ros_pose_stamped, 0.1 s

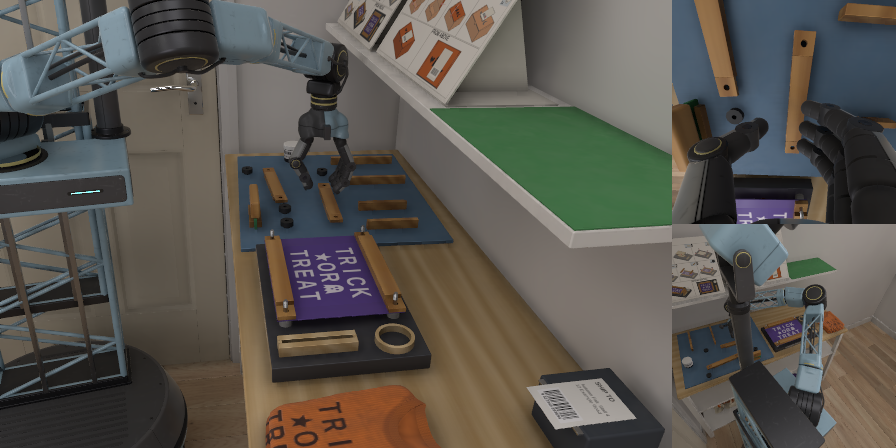R 105 660 85, 0 1 -100, 18 98 1, 41, tips 0 -34 176, 30 31 178, 0 31 178, -30 31 178. Base. Camera 1329 225 621, -83 32 -45, 34 94 4
pose: {position: {x: 0.1050, y: 0.6601, z: 0.0847}, orientation: {x: 0.091, y: 0.996, z: 0.005, w: 0.001}}
gripper: {position: 0.0414}
thumb: {thumb_x: 0.0000, thumb_y: -0.0336, thumb_z: 0.1759}
index: {index_x: 0.0303, index_y: 0.0305, index_z: 0.1778}
middle: {middle_x: 0.0000, middle_y: 0.0311, middle_z: 0.1784}
ring: {ring_x: -0.0303, ring_y: 0.0307, ring_z: 0.1779}
base: {forward: 0.0000, left: 0.0000, turn_left: 0.000}

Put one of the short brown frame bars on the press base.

pose: {position: {x: 0.0709, y: 0.6839, z: 0.0786}, orientation: {x: 0.091, y: 0.996, z: 0.010, w: 0.000}}
gripper: {position: 0.0417}
thumb: {thumb_x: 0.0000, thumb_y: -0.0336, thumb_z: 0.1755}
index: {index_x: 0.0303, index_y: 0.0299, index_z: 0.1777}
middle: {middle_x: 0.0000, middle_y: 0.0312, middle_z: 0.1783}
ring: {ring_x: -0.0303, ring_y: 0.0308, ring_z: 0.1779}
base: {forward: -0.0001, left: 0.0000, turn_left: 0.000}
